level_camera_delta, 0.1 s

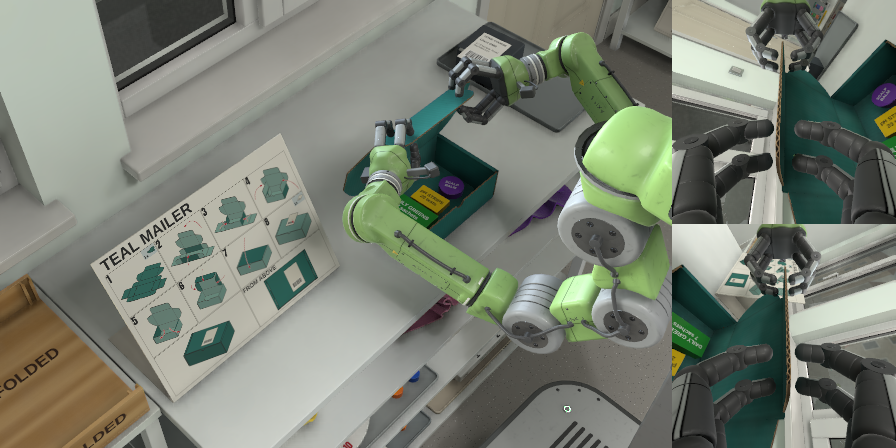R 220 1125 1274, -94 18 -30, -26 -93 25, 19, tips 18 -17 131, 18 18 130, -18 18 130, -18 -16 130. L 121 1126 1170, 26 18 95, 26 93 -25, 18, tips 18 17 130, 18 -17 131, -18 -18 131, -18 16 130. Base. Camera 1370, 0 76 65, 100 0 0

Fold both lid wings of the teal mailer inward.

R519491509494500493507t500496499i500503500m500502500r500495500 L492490480494500493508t500505500i500496500m500497500r500505500 B500500500
